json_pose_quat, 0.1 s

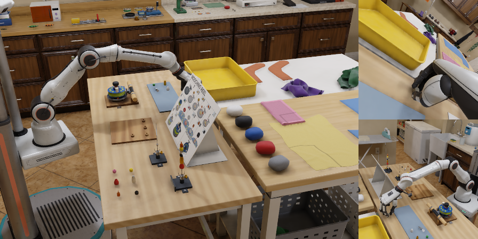R 841 -185 29, 0 0 -100, 94 -34 0, 8, tips 21 51 177, 34 79 179, 9 82 178, -14 57 86, -30 57 77. Base. Camera -268 -1876 999, 46 75 -48, 85 -53 -2
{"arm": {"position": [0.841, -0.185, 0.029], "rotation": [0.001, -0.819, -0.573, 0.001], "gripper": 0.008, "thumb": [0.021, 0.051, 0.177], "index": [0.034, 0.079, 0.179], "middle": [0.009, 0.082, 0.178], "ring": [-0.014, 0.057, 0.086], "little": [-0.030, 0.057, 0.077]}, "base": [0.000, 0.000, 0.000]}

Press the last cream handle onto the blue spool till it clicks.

{"arm": {"position": [0.842, -0.185, 0.032], "gripper": 0.000, "thumb": [0.022, 0.061, 0.174], "index": [0.033, 0.074, 0.177], "middle": [0.009, 0.078, 0.176], "ring": [-0.014, 0.058, 0.082], "little": [-0.030, 0.058, 0.074]}}
